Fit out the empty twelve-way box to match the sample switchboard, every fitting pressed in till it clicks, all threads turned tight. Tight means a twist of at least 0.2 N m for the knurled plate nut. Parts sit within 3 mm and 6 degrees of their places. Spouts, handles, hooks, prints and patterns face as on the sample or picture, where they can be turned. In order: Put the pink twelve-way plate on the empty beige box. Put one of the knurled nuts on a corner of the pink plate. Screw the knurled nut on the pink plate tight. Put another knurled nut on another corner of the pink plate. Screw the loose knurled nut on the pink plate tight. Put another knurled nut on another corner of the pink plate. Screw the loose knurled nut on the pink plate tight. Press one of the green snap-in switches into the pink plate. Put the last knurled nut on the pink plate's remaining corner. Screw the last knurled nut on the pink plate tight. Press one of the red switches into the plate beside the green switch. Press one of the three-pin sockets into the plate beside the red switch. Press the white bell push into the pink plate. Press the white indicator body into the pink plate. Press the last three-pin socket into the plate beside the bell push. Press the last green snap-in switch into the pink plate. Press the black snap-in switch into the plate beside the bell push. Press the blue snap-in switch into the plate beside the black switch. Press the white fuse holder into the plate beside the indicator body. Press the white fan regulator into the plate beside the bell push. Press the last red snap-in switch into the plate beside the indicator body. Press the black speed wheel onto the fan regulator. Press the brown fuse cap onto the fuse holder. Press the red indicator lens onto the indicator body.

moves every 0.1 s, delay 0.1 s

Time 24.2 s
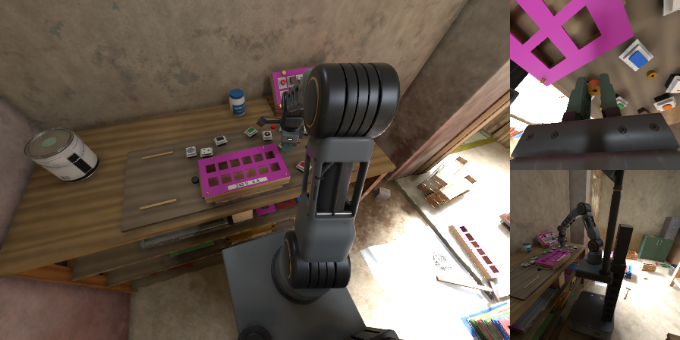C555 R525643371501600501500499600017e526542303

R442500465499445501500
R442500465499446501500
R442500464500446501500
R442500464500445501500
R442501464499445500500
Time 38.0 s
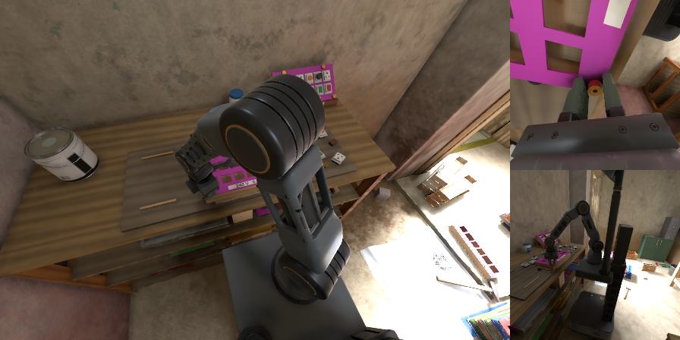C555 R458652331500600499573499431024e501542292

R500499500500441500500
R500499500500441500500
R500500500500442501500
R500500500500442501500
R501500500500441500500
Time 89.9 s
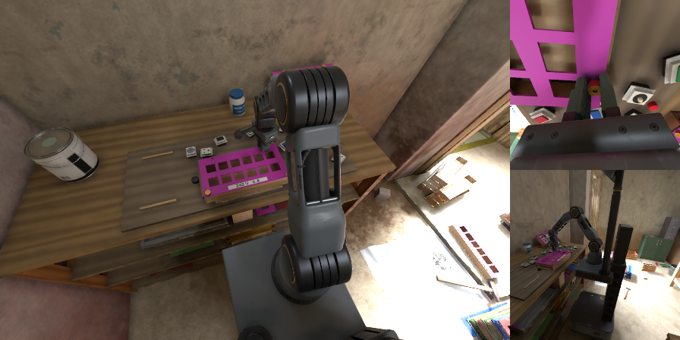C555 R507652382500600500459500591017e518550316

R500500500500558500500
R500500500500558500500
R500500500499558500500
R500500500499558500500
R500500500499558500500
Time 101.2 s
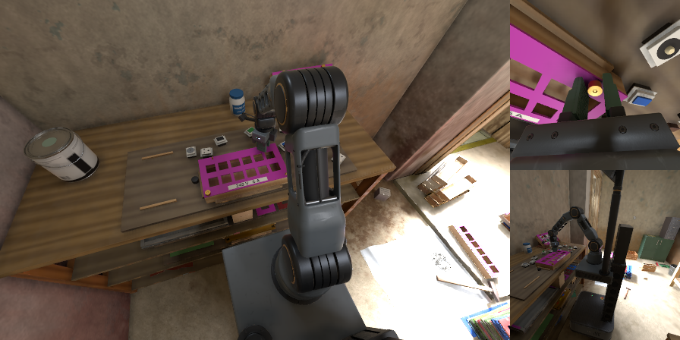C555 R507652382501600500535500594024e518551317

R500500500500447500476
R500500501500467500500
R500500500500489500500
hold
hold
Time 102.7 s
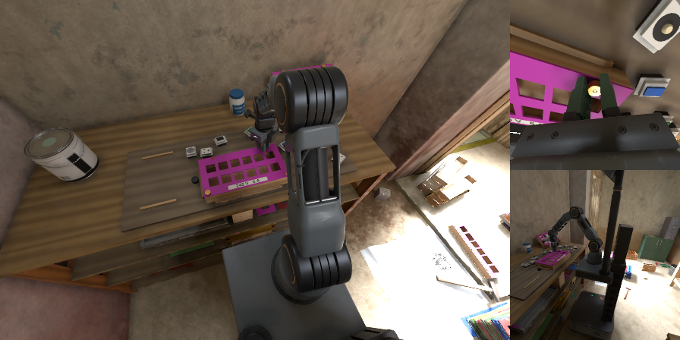C555 R507652382501600500575500566017e518551317

R500500500499557500500
R500500500499557500500
R500500500499557500500
R500500500499558500500
R500500500499557500500
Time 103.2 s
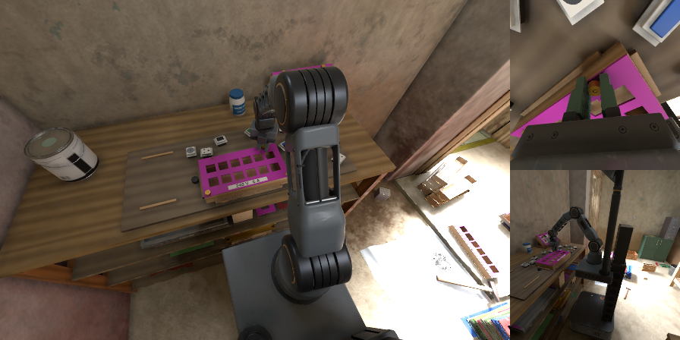C555 R507652382500600500594499465017e518551317

R500500500499557501500
R500499500499557501500
R500499500499557501500
R500499500500557501500
R500499500500558501500
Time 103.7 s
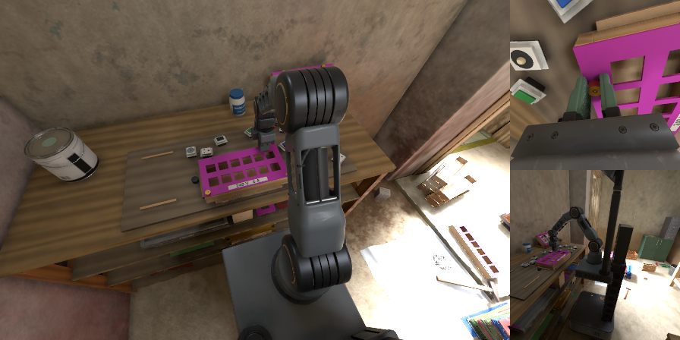C555 R508653382500600500514500401017e518551317

R500500500500558501500
R499499500500554501500
R499499501500534501500
R499499501500514501500
hold
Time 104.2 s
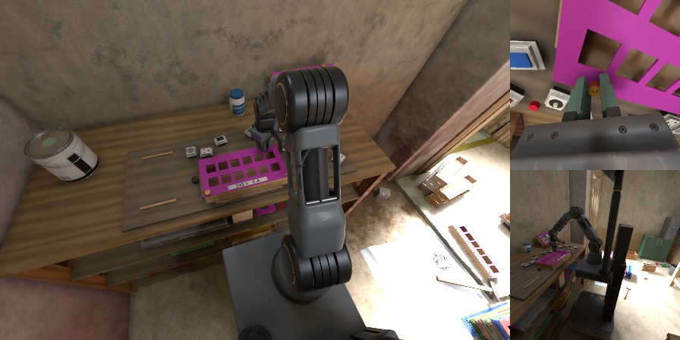C555 R507653382500600500430500428017e518551317

hold
R500499501500502501511
hold
hold
R500500500
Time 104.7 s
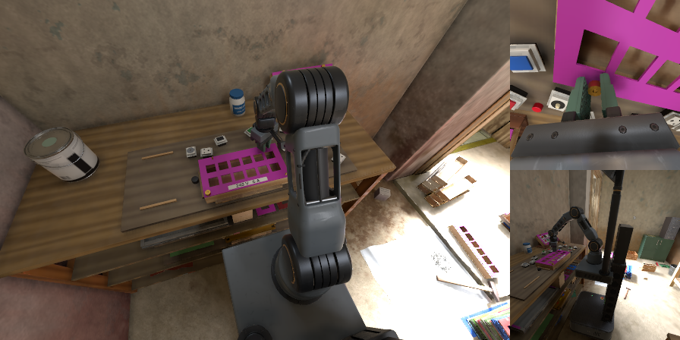C555 R508652382500600500428500430022e518551317

R500500500
R500496500
R500490500
R500485500500499500500
R501484501500496500500
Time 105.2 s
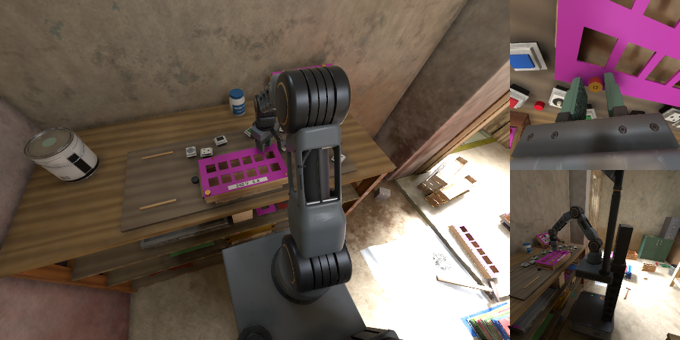C555 R507650382499600500427500431028e519550316

R503489505500486500500
R506495510500474501504
R509499516501460501500
R511500519501450501500
R511500520500445502500
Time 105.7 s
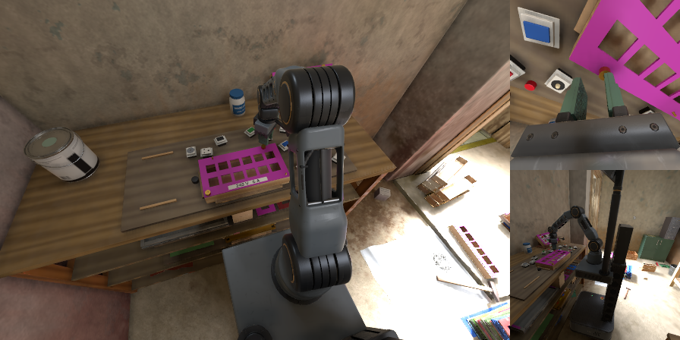C555 R510645387498600500459500409028e520550316

R512500521500443502500
R512500522500442502500
R512500521500442501500
R512501521500442501500
R513501521499442501500
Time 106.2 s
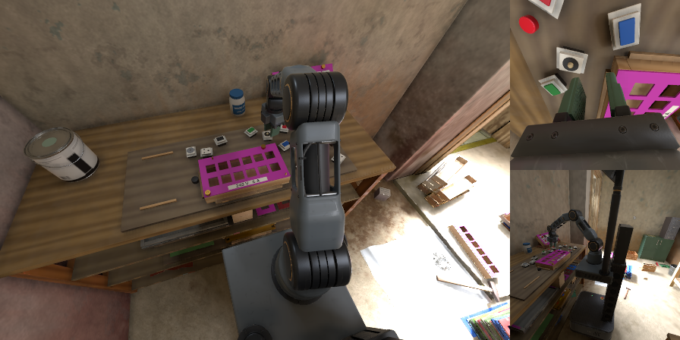C555 R517645398497600496560499420032e523557325

R513500521499442501500
R513500521499443501500
R513500520499443500500
R513501521499442499500
R513500522499442499500
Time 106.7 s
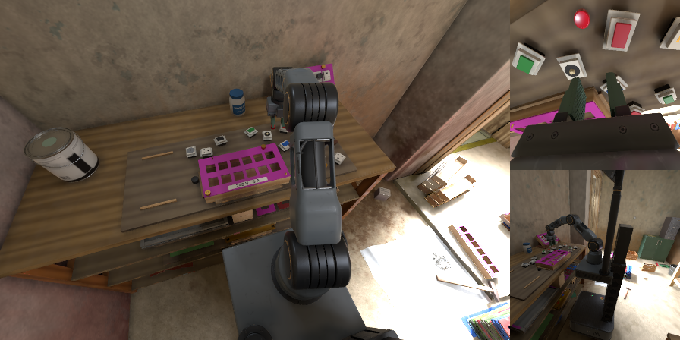C555 R524645409502600492599500516032e525568334

R513500522499443499500
R513500521499443499500
R513501522500442499500
R513500522501442498500
R513500523501443498500
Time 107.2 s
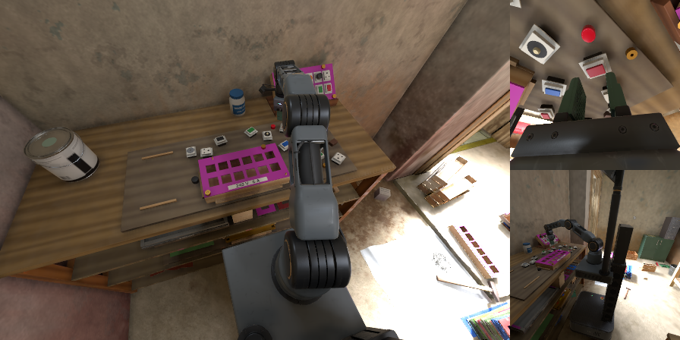C555 R532645421510599497531500595032e526579340

R512502522501444498500
R511506522501446498500
R509515518501455499500
R507525513501467499500
R504527507501482500500
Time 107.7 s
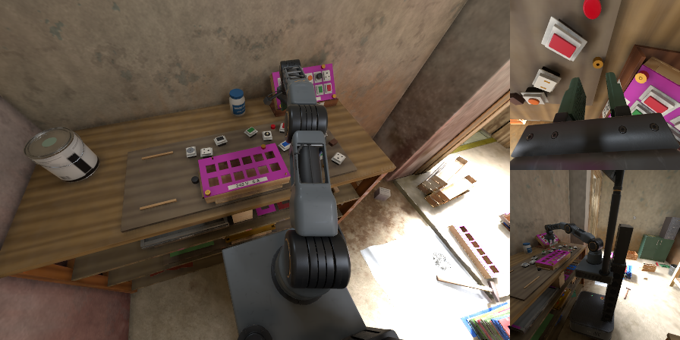C555 R538649433511599509437500578032e529589344

R501523503501493500500
R500515501
R500509500
R500503500500500500500
hold
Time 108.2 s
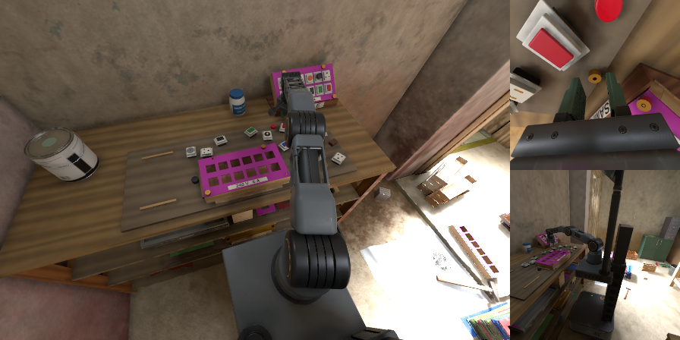C555 R539659435509599511425500566032e530595346

hold
R499503500
R499506500
R500508500
R500509500
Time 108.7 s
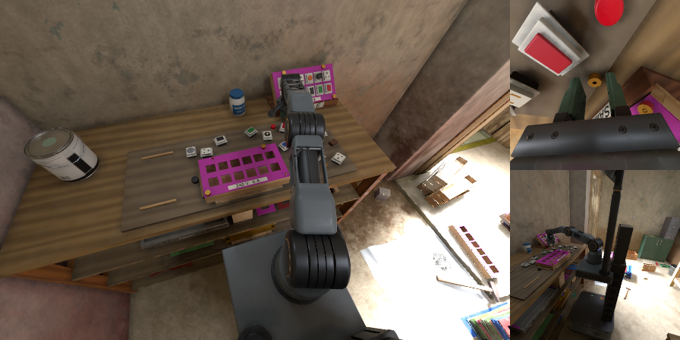C555 R539661435509599511425500566032e530596346

R500508500
R500505500500500500468
hold
hold
hold
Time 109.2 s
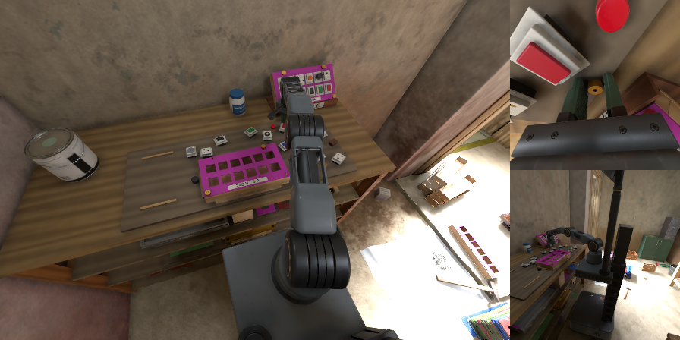C555 R539664435509599511425500566021e530597346

hold
hold
R500499500
R500494500
R500487500
R499478499
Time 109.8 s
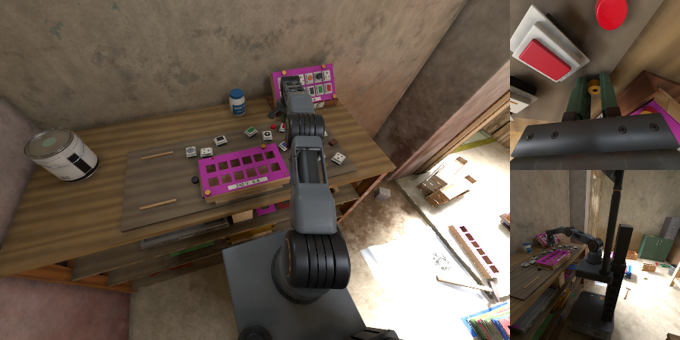C555 R539662435509599511425500566017e530597346

R497472498500499500500
R490468492500496500500
R480468484500492500500
R468471473500488500500
R459478465499484500500
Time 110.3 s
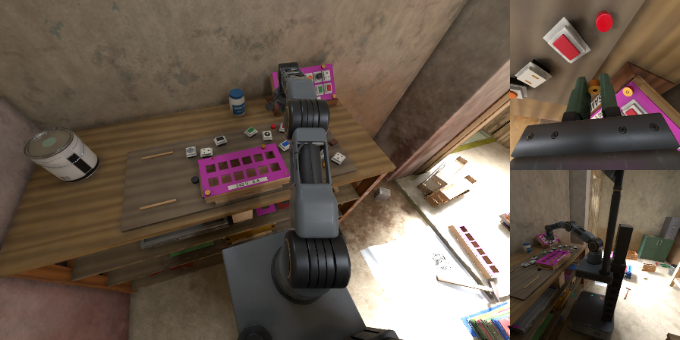C555 R533646430508599512420499560017e528583342

R454487461499482500500
R452495460500482500500
R452500460500482500500
R452500459499482500500
R452500459499481500500
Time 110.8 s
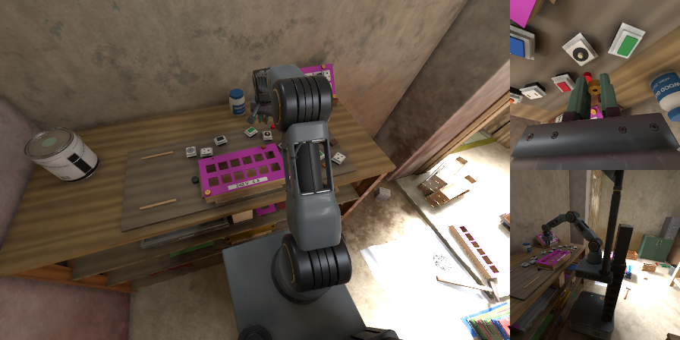C555 R507642409504599514404500530017e518560327

R452500460499481500500
R452500460499482501500
R452500460500482501500
R452500459500481500500
R452501460499482500500
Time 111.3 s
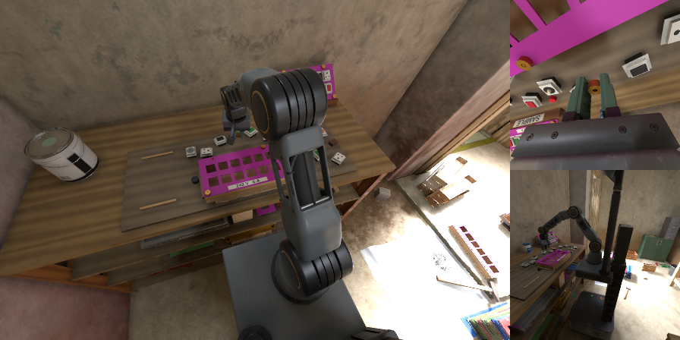C555 R480642387499599515400500495017e509550314

R454503462499483500500
R458505466500484501500
R470506475500488501500
R481506484499493500500
R491503493
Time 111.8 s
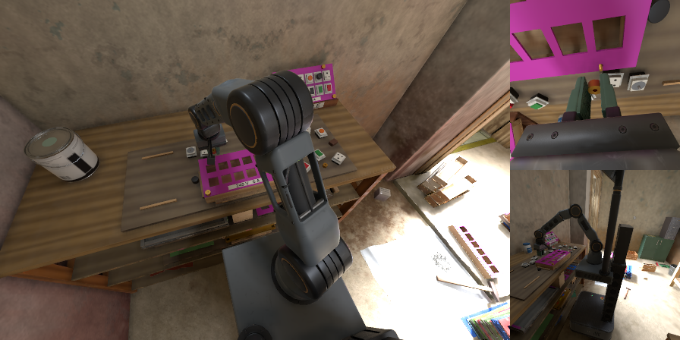C555 R459644370495599514405500467017e502548306

R497502498500499500500
hold
hold
hold
R501503501
R501507502
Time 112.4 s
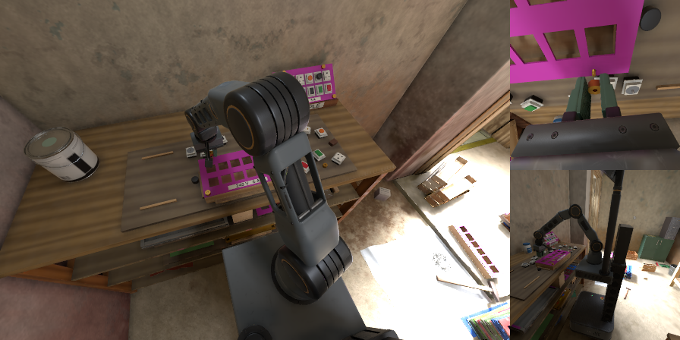C555 R457645369495599513406500466017e500548306

R500508502
R500507501
R500507500
R500507500
R500507500
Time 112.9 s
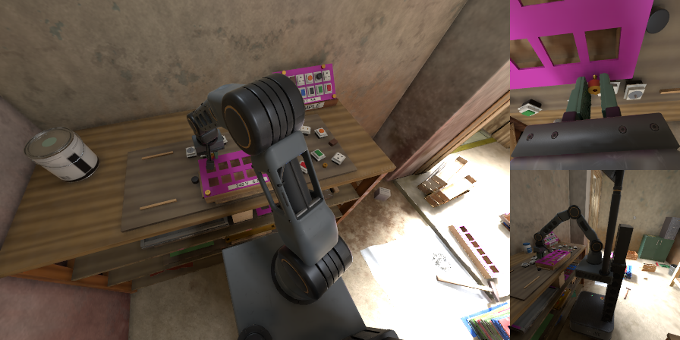C555 R457649369495599513406500466017e499550307

R500506500
R500505500
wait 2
R500501501500500500510
R500501501500500500507
hold
